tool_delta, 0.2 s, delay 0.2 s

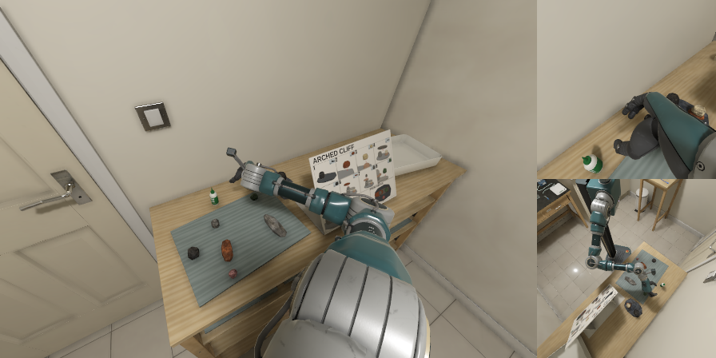R -128 528 617, -64 71 31, 45 1 89, 49, tips 15 15 124, 24 79 125, 6 79 125, -10 40 66, -22 39 60. Base. Head -57 41. Camera 670, 0 66 75, 100 0 0

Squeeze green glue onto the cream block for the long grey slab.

R464446563501541497502t500498500i500501500m500501500r500500500l500500500 B500500500 E501500
